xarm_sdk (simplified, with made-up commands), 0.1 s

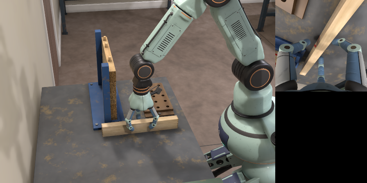R 386 84 42, 0 0 -100, -17 99 0, 67, tips 0 -42 146, 36 21 147, -36 21 147. Base. Camera 422 1109 876, -2 -83 -56, -100 2 1
arm.set_servo_cartesian([385.6, 84.4, 41.9, 179.9, 0.0, -170.1])
arm.set_gripper_position(402)
arm.move_thumb(0.0, -41.6, 146.5)
arm.move_index(36.1, 20.6, 146.5)
arm.move_middle(-36.2, 20.7, 146.7)
base.move(0.0, 0.0, 0.0)

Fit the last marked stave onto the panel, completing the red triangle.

arm.set_servo_cartesian([385.0, 84.7, 42.4, 180.0, 0.4, -170.1])
arm.set_gripper_position(404)
arm.move_thumb(0.0, -41.4, 146.4)
arm.move_index(36.2, 20.2, 146.5)
arm.move_middle(-36.4, 21.0, 146.7)
base.move(-0.1, 0.0, 0.0)
